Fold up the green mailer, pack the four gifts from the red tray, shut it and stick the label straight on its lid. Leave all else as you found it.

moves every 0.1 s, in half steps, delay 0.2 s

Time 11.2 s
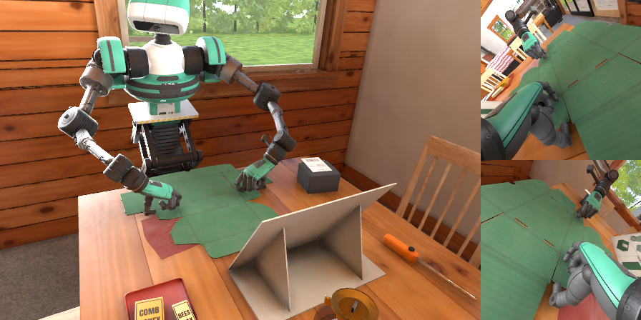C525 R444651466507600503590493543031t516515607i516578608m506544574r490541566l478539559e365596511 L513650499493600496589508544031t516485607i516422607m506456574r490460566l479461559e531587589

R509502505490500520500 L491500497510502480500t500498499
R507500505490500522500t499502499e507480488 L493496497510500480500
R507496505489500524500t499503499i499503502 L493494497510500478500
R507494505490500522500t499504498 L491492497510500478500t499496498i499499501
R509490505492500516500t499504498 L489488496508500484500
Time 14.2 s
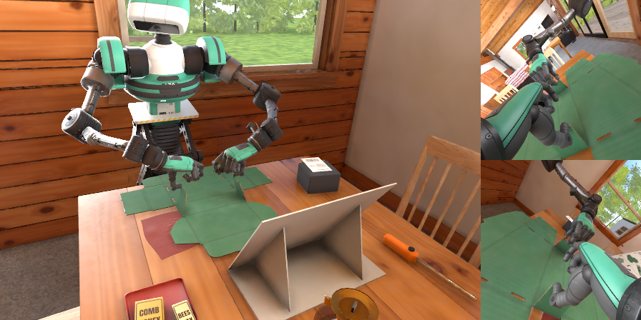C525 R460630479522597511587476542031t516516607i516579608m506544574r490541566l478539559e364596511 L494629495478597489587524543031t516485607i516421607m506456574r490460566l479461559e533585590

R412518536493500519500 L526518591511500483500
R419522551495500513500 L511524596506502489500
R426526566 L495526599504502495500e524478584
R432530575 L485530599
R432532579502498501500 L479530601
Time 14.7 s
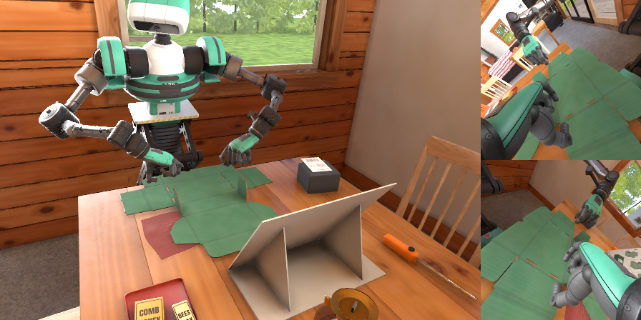C525 R438634489508600503590492543030t516516607i516579608m506544574r490541566l478539559e343594517 L499633518492600496589509544031t516485607i516421607m506456574r490460566l479461559e541580609

R434530580e416466541 L479532601
R434530580 L479530601
R439530573 L480528595
R461520547 L487518559
L494510521
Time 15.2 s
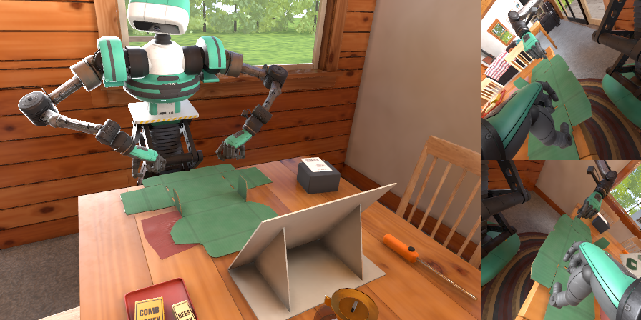C525 R421641509508600503590492543030t516516607i516579608m506544574r490541566l478539559e321585529 L494640544492600496589509544031t516485607i516421607m506456574r490460566l479461559e543572631

hold
hold
hold
hold
R499502502
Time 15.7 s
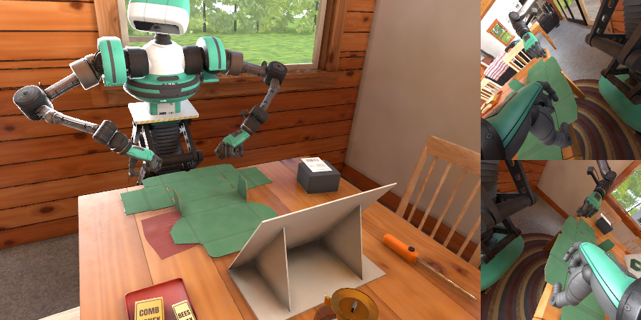C525 R419642511507600504590492543030t516516607i516579608m506544574r490541566l478539559e320584530 L493641547492600497590509544031t516485607i516421607m506456574r490460566l479461559e543571632

R499502502 L501502503
hold
L500502500
hold
hold
R498524495505500491500 L500524500495500509500
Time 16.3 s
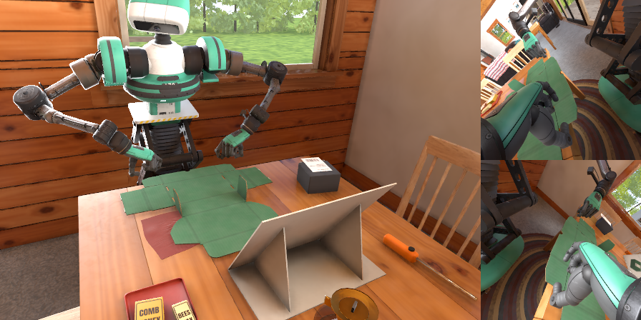C525 R419642511507600504590492543030t516516607i516579608m506544574r490541566l478539559e320584530 L493641547492600497590509544031t516485607i516421607m506456574r490460566l479461559e543571633

R496546492508500484500 L498546499492500516500
R498552495 L500552500
R501540498502500494500 L499542497
R507524503 L493524495
R514510507 L483510494499500502500
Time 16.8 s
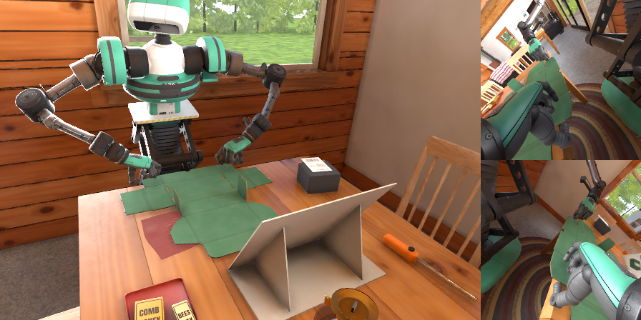C525 R419650511515599508589483543030t516516607i516579608m506544574r490541566l478539559e320587532 L493650547485599493589517543031t516485607i516421607m506456574r490460566l479461559e542575632

R520504510 L481502493
R520504510499500502500 L482502491501500498500
R513502505495500509500 L486500493503500491500
R509500505492500516500t499502499i500501500 L489496496508500484500
R509498505490500520500 L491496497510500480500t499496498
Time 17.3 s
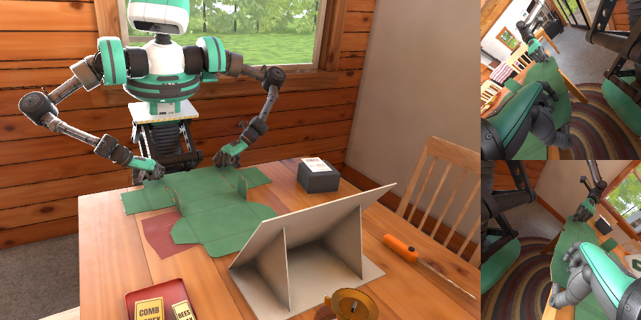C525 R422651512513599506589486543033t517513608i516577607m506544574r490541566l478539559e322590531 L490651545487599494589514544034t517488608i516421607m506456574r490460566l479461559e542577630

R507498505490500522500t498504498 L491496497510500478500t498495498e505496476
R507498505490500522500t498505498 L491496497510500478500t498494497
R507498505490500522500i500502502 L491494497510500478500
R507496505489500524500t498505497 L491494497510500478500t498494497
R509494503490500522500t497506497 L489492494510500478500t498494497i500501501
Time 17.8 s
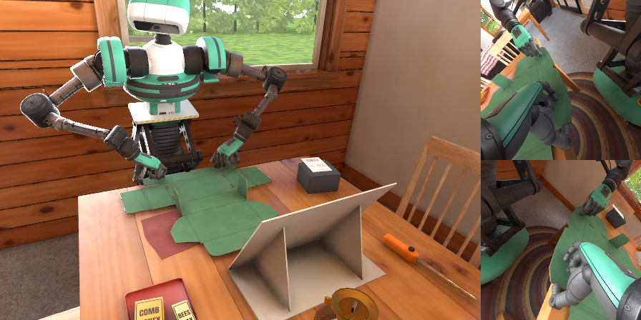C525 R422650512494600497590506543033t517513608i516578606m506544574r490541566l478539559e326591528 L490649546506600503590493544033t517487608i516421607m506456574r490460566l479461559e542577625

R511490506491500518500i499502502 L488486493508500484500t497494497
R512484507t497506497 L486480491505500491500
R518474509501498496500 L481470489499502504500
R525464514509498482500i500499500 L474464488491502518500
R532458516514498473500t497505497i500499499 L468458484485500529500t497495497
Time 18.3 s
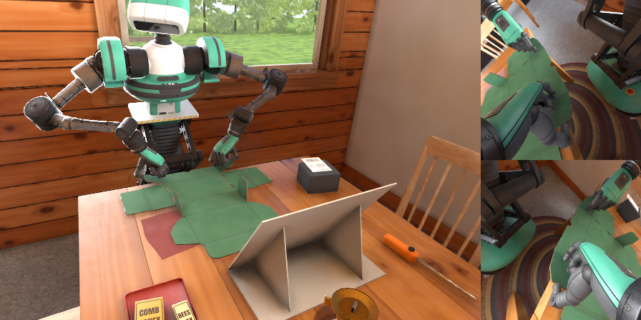C525 R423645512484598492589518543032t516515607i516580609m506544574r490541566l478539559e330592525 L489644545516598508588482543031t516485607i516422608m506456574r490460566l479461559e542577621

R540460519518500468500 L462460482485500535500
R544462519517500466500t499501498i500499499 L462462477485500535500
R547472524518500464500t500500499 L455470477483500534500t500501500
R544496525518500464500t501498500 L455496479483500534500t501502500
R539520521516500468500t501497500 L460520481484500532500t501503501
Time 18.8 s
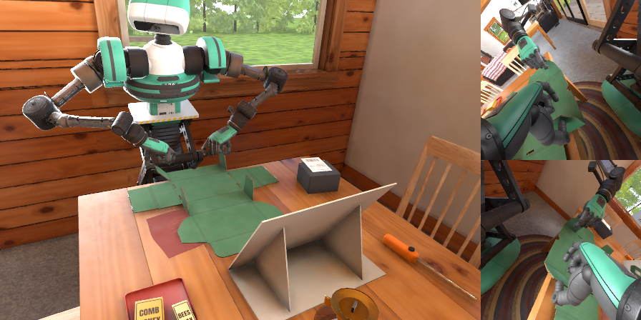C525 R434635518512599506589486543026t514520605i516578607m506544574r490541566l478539559e328592527 L478634539488599494589513543025t514480605i516422608m506456574r490460566l479461559e543576624

R524522511510500480500t501497500 L476522489490498522500t502504501
R509512503t501497500 L491512495
R502502501501500498500t501497500
Rt501497501
Lt500501500
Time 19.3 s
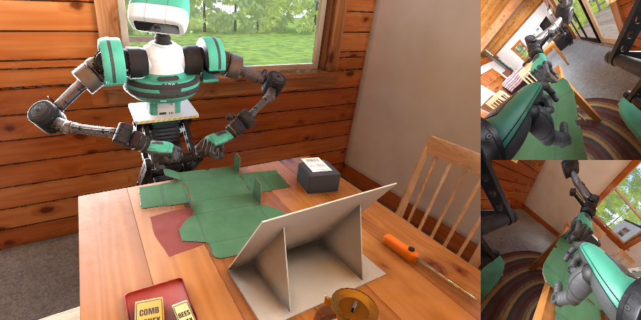C525 R440637521527595514586470541029t515517606i516578607m506544574r490541566l478539559e329597530 L472637536473595487585531542029t516483607i516422608m506456574r490460566l479461559e541581624

Rt500499500
hold
hold
R506514502504500489500 L493512497494502511500
R512526507510500480500 L487524495490502522500
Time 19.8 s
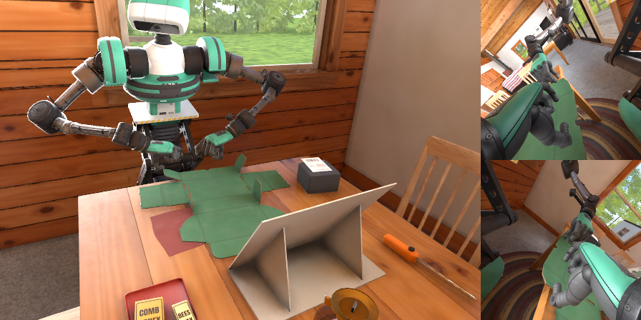C525 R440637521527595514586469541030t516516607i516578607m506544574r490541566l478539559e329597530 L472637536473595487585530542030t516484607i516422608m506456574r490460566l479461559e541581624

R514530507513500477500 L486530493489500524500
R514526507511500476500 L488526493490498522500
R513524505510500480500 L488524493489500519500e489524502
R512522507509498482500 L489522496491500518500
R509520505507498486500 L491520495493500514500
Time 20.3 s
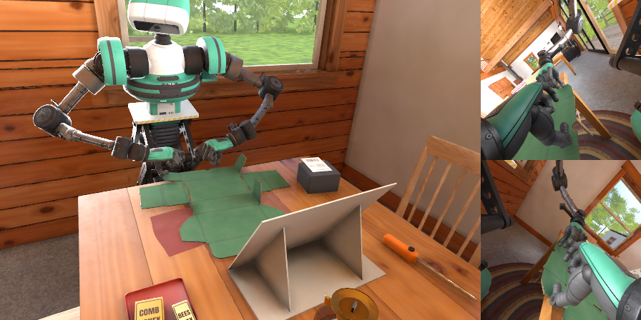C525 R444643523545587522578450538030t516516607i516578607m506544574r490541566l478539559e330603536 L468642535455587478578550538030t516484607i516422608m506456574r490460566l479461559e538588625

R506514502 L494514498
R500488500495502507500e492480482 L500486500503500493500
R497460497490502522500 L506460502510500478500
R495438490485500529500 L511440498515500471500
R495436485484500530500 L514436497516500470500
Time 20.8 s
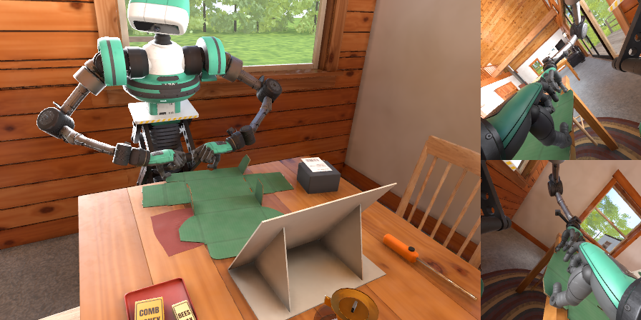C525 R445641523544587522579451538030t516516607i516578607m506544574r490541566l478539559e330602534 L467640534456587478578549538030t516484607i516422608m506456574r490460566l479461559e538587625

R486448475487500529500 L527446495515500471500
R476462461488500527500 L544462495514500473500
R463482444490500522500 L569482494511500476500
R452496429491500518500 L586496494509500482500
R444506421492500516500 L596506495508500484500
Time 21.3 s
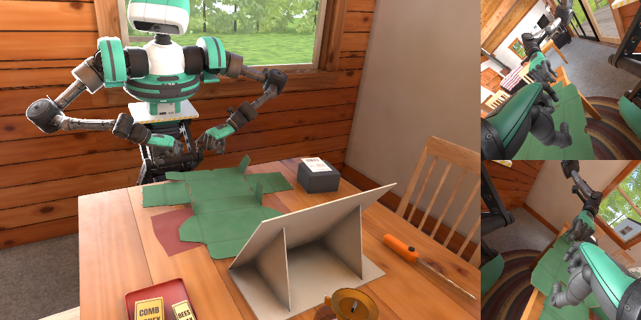C525 R439629514521597510587477543030t516516607i516578607m506544574r490541566l478539559e331593525 L478628533479597490587523543030t516484607i516422608m506456574r490460566l479461559e543576622

R443510419492500516500 L598512494507500486500
R445516420493500512500 L596518493507500488500
R447524418497500509500 L596524493505500491500e503490497
R449532419497500507500 L595532493503500493500
R450538422 L593540492
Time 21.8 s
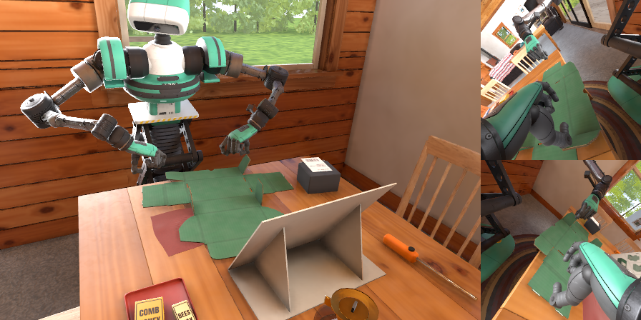C525 R424632493509599505589490544030t516516607i516578607m506544574r490541566l478539559e329588522 L503631532490599496589511544030t516484607i516422608m506456574r490460566l479461559e543573623

R450542422 L591546491
R454542428 L584544491
R472528455 L553528494
R489512483 L520512499
L502502501
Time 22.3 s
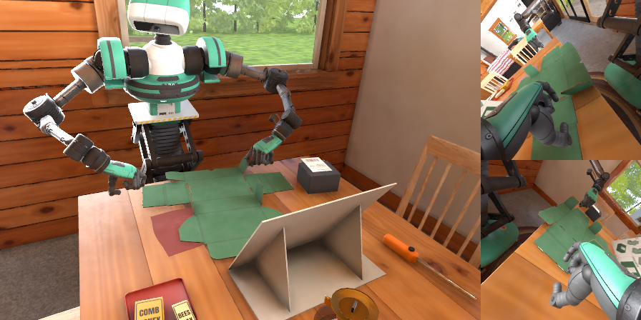C525 R413642475508600505589491544030t516516607i516578607m506544574r490541566l478539559e333590521 L525641530492600496589509544030t516484607i516422608m506456574r490460566l479461559e543576619

hold
L497500497
L493486478
L483470460500502500500
L464470454499506497500
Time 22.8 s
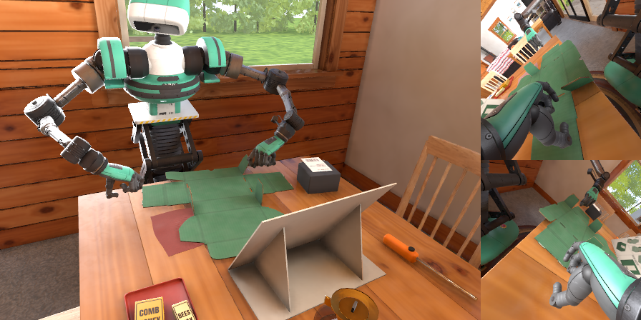C525 R412642475508600504589491544030t516516607i516578607m506544574r490541566l478539559e333590520 L524640529492600496589509544030t516484607i516422608m506456574r490460566l479461559e543577618

L443480458500510494500
L425492461499514491500e493502455
L413500463497518490500e490504452
L406504465497518490500e486508446
L412506467497516490500
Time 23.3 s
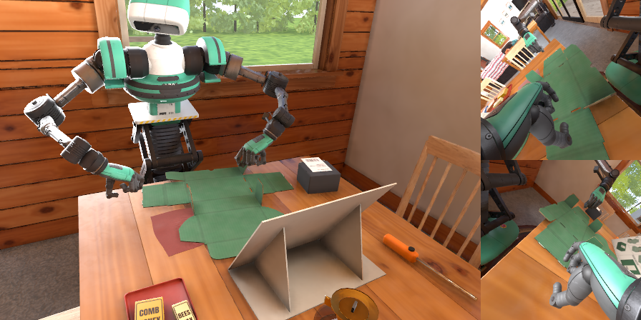C525 R412642475507600504589492544030t516516607i516578607m506544574r490541566l478539559e333590521 L509635517497600496594504534030t516484607i516422608m506456574r490460566l479461559e541578606

L444504479498510493500
hold
hold
hold
hold
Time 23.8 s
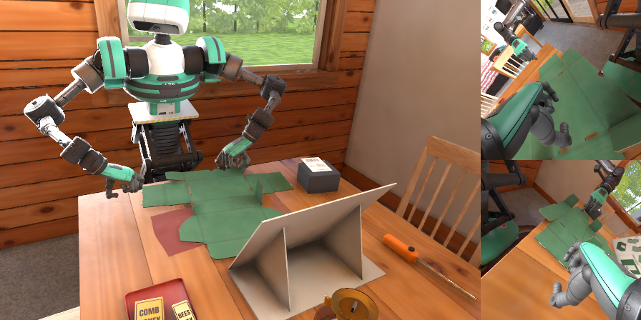C525 R412642475508600504589491544030t516516607i516578607m506544574r490541566l478539559e333590521 L497636513502600495596499527030t516484607i516422608m506456574r490460566l479461559e538580599

hold
Lt501502504i500497505m500500504
Lt504509512i502488514m499495523
Lt500518516i504479516m498472544
Lt497523511i505479509m498449543
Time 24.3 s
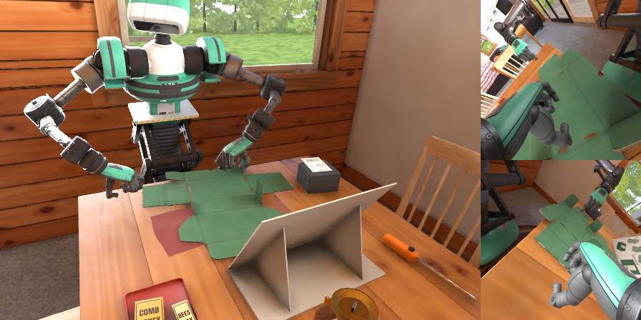C525 R412642475508600504589491544030t516516607i516578607m506544574r490541566l478539559e333590521 L497636513502600495596500527036t517487612i516417615m507456582r490460566l479461559e539580599

Lt499517505i505490503m499451526
Lt500510500i504496500m503464507
Lt500504499i503497499m502482500
Li502497499
Lt499497501i501505501m501503500
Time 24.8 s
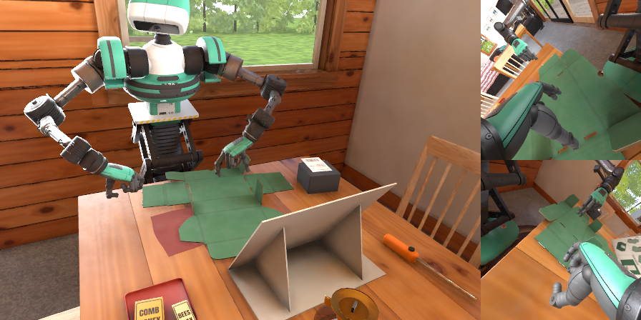C525 R412642475508600504589491544030t516516607i516578607m506544574r490541566l478539559e333590521 L497636513502600495596500527096t516511623i523396625m506397626r490460566l479461559e539580599

L500512500t499491501i500509501m500511500
L500522500m500511500
L499530502i500505500m500505500
L499528502t500496500i500504500m500503500
L500528500t500493501i500505501m500504500
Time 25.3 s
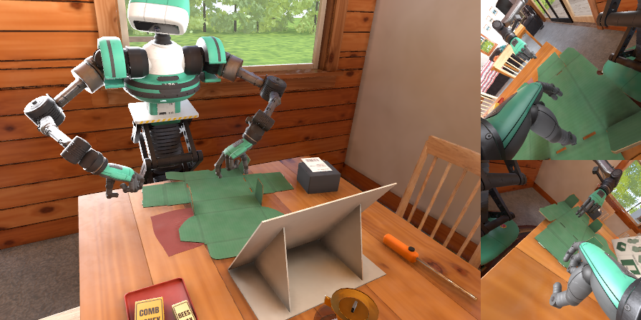C525 R412642475508600504589491544030t516516607i516578607m506544574r490541566l478539559e333590521 L497639513502600495596500527083t515503624i524404625m506405625r490460566l479461559e538581599

L500528500t500498500i500501500m500501500
L498528499
L500526500
hold
L501510503
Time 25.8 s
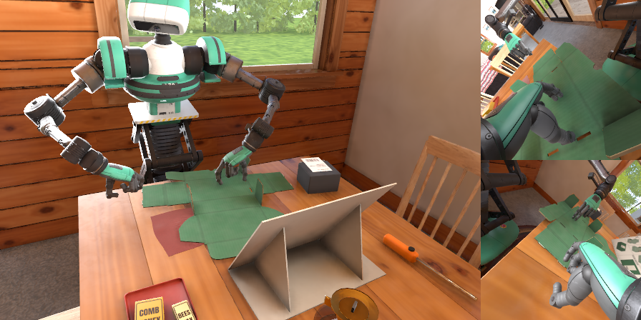C525 R412642475508600504589491544030t516516607i516578607m506544574r490541566l478539559e333590521 L497645513501600495596500527078t515500624i524407625m506407625r490460566l479461559e537584599

Li500501500
hold
hold
R505502521 L493510502501498498500t500499500
R511504545 L481510499501496498500
R511504555 L467510498501492498500
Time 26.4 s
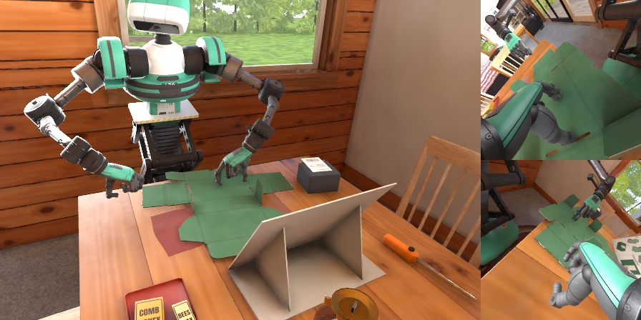C525 R413642476508600504589491544030t516516607i516578607m506544574r490541566l478539559e332590521 L497646513501600495596501528078t515500624i524408625m506407625r490460566l479461559e537584599

R509504555500502500500e471484515 L453510495501490498500
R511504555 L446510495503488499500i500495500
R511504555 L445510494501488498500i501494500e496500488
R512504554 L445510494501488498500i501493500e497500486
R510504553 L446510495501488498500i501493500
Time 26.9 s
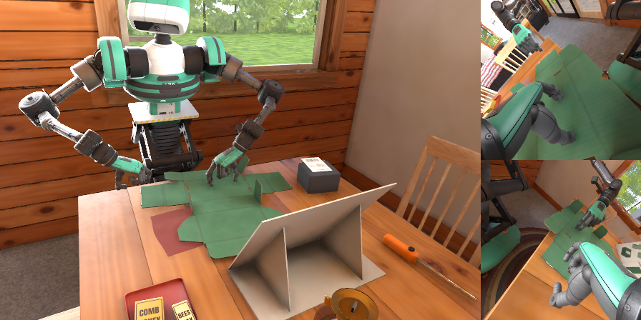C525 R416642491507600504590492543030t516516607i516578607m506544574r490541566l478539559e326587525 L486646511501600495593501536076t515500624i523410625m506407625r490460566l479461559e536585597

R510504553 L458510497501490498500i501494500
R511502551501502498500 L470510500501494498500i501494500
R507502533 L483510500
R502502511 Li500498499
Lt501498501i500501500
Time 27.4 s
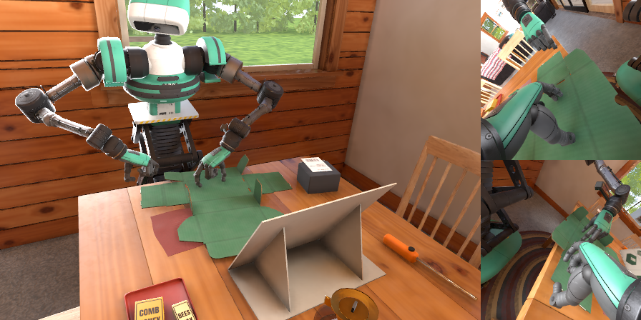C525 R418642503508600503590492542030t516516607i516578607m506544574r490541566l478539559e322585528 L477646510502600495590501543081t514501624i524403626m506408625r490460566l479461559e535586595

Lt502497501i500502500
Li500503500m501497501
Li500504500m501496501
Lt501495501i499502501m500499501
R501504498 Lt501491501i499503501m500502500r500500498l500500498
Lr500500497l501500497
Lt501490501i500503500m500503500
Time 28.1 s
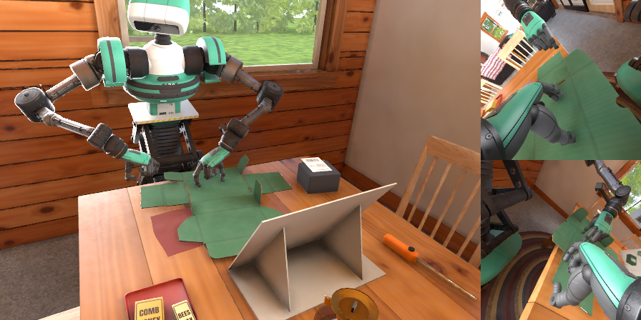C525 R418642503508600504590491542030t516516607i516578607m506544574r490541566l478539559e322585528 L477646510502600495590501543078t515500625i524405626m506409625r490460566l478461559e535586595

Lt501490500i500504500r500500497l501499497
Lt501492500i500503500r500500497
R514504507500502500500 L506504502t500495500i500502500m500499500l500500498
R539506521500508500500 L512492502500502500500t500498500i500502500m500498500r500500497l500500498
R558508532500514500500 L531486503500508500500t500501500m500497500r500499498
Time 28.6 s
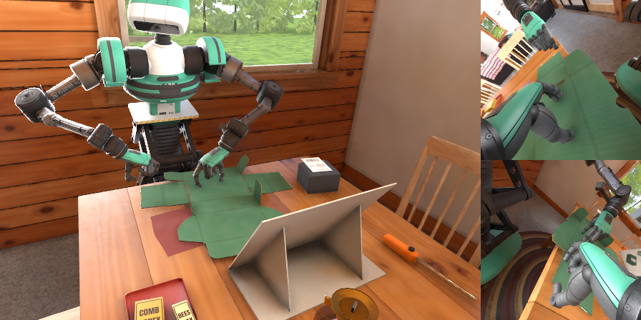C525 R419642504508600504591491542030t516516607i516578607m506544574r490541566l478539559e322586528 L477645511502600495591500542071t515495625i523407626m506411625r490460561l479460555e535586595

R564508535500516500500 L555490506500514500500t500506500i501500500m500497500r500500505l500501505
R563508536500516500500 L572500508500516500500i500499500m500497500
R564506535498516499500 L574504506500518500500
R549506529498512499500 L561510503500516500500r500500502
R524504515 L535522503l500500501
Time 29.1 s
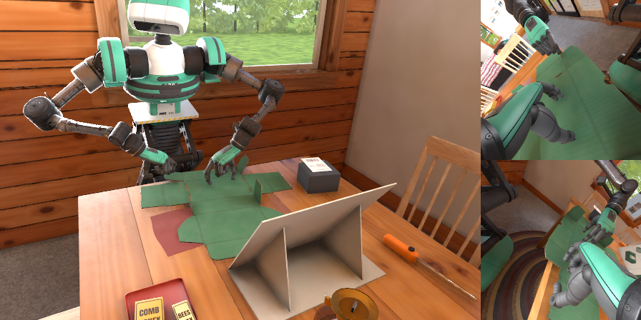C525 R435644513507600503595492529030t516516607i516578607m506544574r490541566l478539559e329594527 L491644512502600495595500532077t515499625i524407626m506407625r490460565l479461559e537584598

L515524501
R500502500501500498500 L504514501500502500500
hold
R501504498 L502514501t500501499
hold
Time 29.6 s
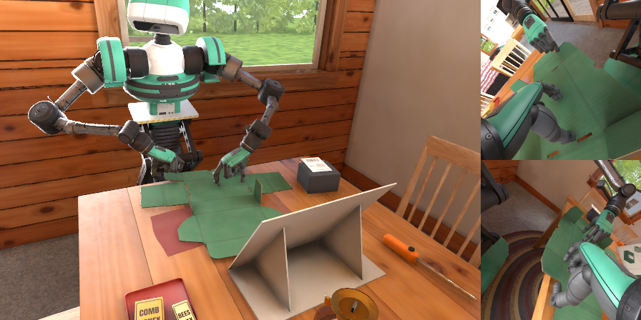C525 R438644515508600503596491527030t516516607i516578607m506544574r490541566l478539559e331596527 L496645512501600495596500527077t515499625i523406625m506407625r490460566l478461560e536584598

hold
R500528500 Li501501500
R502548501
R509540503
hold
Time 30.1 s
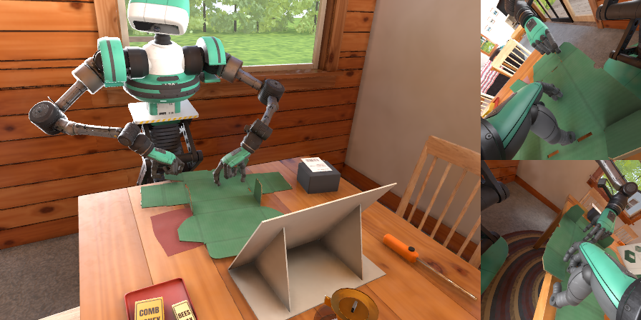C525 R438649515508600503596491527030t516516607i516578607m506544574r490541566l478539559e332598528 L496646512501600495596501527078t515499624i524406625m506406625r490460566l478461560e536585598

R506504500
hold
Lt499501501
Ri500501501 L501504498500500500500i500502500
hold
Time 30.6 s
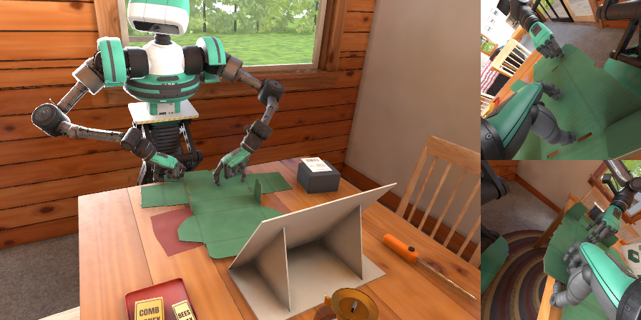C525 R439650515508600503596491527030t516516607i516578607m506544574r490541566l478539559e333599528 L496646512501600495596501527078t515500624i524406625m506407625r490460566l478461560e536585598

Li500501500
L500504500i500499500
hold
Rt500499500
R508502501 L500506500
R516502504 L500508500t499501499
R520504503
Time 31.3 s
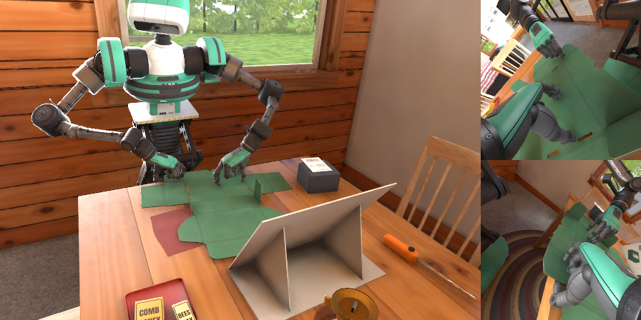C525 R440650515508600503596491527030t516516607i516578608m506544574r490541566l478539559e333599528 L496645512501600495596500527078t515500625i524407625m506406625r490460566l478461560e536585598

R520502503
R516500504497500507500t500501500 Lt500499500
R512494502494500517500 Lt501499500
R510488502494500521500t499502500 L499508502i500498500
R510484502495500519500t498502499 Lt501498500
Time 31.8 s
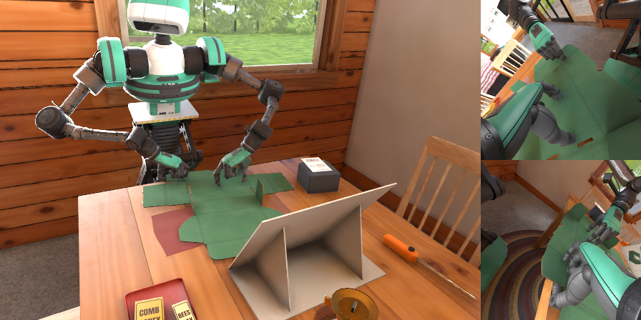C525 R443650516504600501596495527032t517514608i516579608m506544574r490541566l478539559e338601526 L496646512501600494596501527079t514501624i524408625m506407625r490460566l478461560e536585598

R514480503496500511500t498503499 Lt501498501
R518474504 Li500497500
R523470507503500491500t498503499
R531470509506500479500 Lt502497500
R538472512509498469500 Li501499500
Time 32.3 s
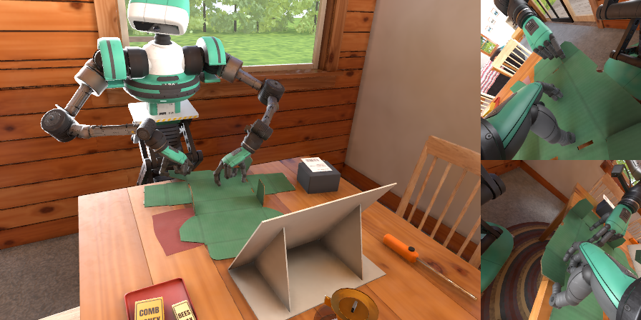C525 R446644517494600498596506527031t516515607i516579608m506544574r490541566l478539559e344602523 L496646512501600494596501527079t514501624i523407625m506407625r490460566l478461560e536585598

R546474513511498466500
R548482514511498464500
R546492513512500462500
R536508511511500466500 Lt501497501i500501500
R525522507507500469500t500499500
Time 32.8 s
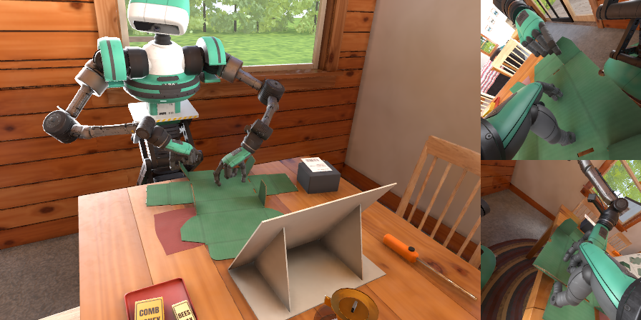C525 R457637520522597507593477527029t515517607i516579608m506544574r490541566l478539559e343605527 L496646512501600494596501527079t515500624i524405625m506407625r490460566l478461560e536585598

R518528504506500472500
R516526504507500475500 Li500501500
R516528504508500479500
R516534504507500481500t500501499m500498500
R514542503506500483500t500502499m500498501 Li501500500
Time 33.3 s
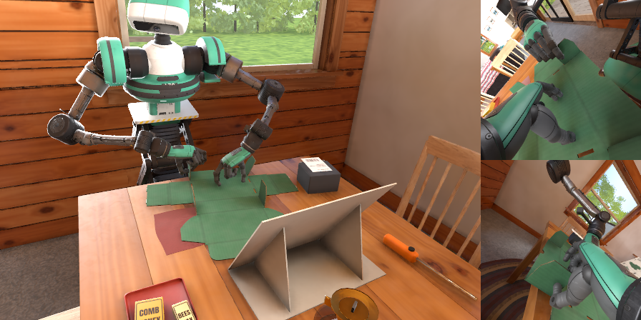C525 R464640522546588512584452524033t515514607i516579608m506546573r490541566l478539559e343610533 L496645512501600494596500527078t515500625i524407625m506407625r490460566l478461560e536585598

R513540505505500487500t500502499m500497504
R509536503m500496507
Rm500496510 Li500499500
Rt500499500m499496512
Rm499496514
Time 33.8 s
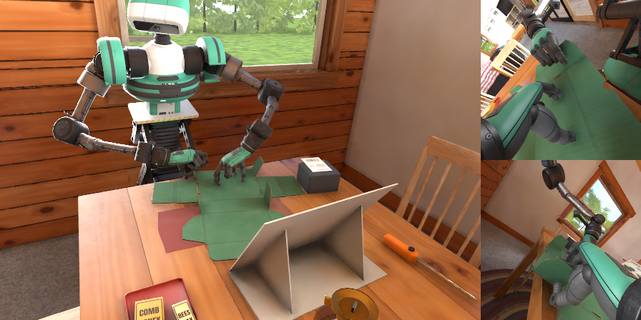C525 R466643522555582514579443522031t516517607i516579608m507546562r490541566l478539559e344613537 L496645512501600494596501527077t515500625i524408625m506407625r490460566l478461560e536585598

R504522500m499496515 Lt501498500i500501500m500502500
R494520498502504511500m499497517 Lt500493500i500507500m500508500
R481518495499510525500m500498517 Lt500489500i500511500m500512500
R472514494496512533500m500499518 Lt500489500i500512500m500512500
R470508493496512533500m500501517 L503506499t500489500i500512500m500512500
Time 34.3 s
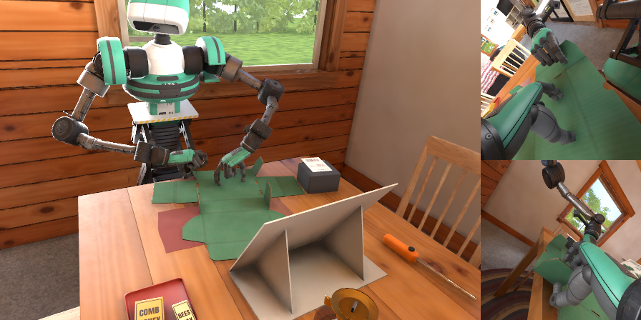C525 R464643522551585511583448521030t516516607i516579608m506543565r490541566l478539559e341610535 L496645512501600494596501527072t515498625i524410625m506412625r490460566l478461560e536585598

R468504494496510535500m499502515 L503484499t500489500i500512500m500512500
R466502494495506537500m499504514 L504456501t500490500i500512500m500510500
R466492494496502535500m499505512 L517430506t500490500i500505500m500505500
R464482493495502530500m500504507 L532422516t500491500i500505500m500503500
R470464495495502524500m501500497 L551432530500502504500t501489498i499507499m500507498r500500499l500499499
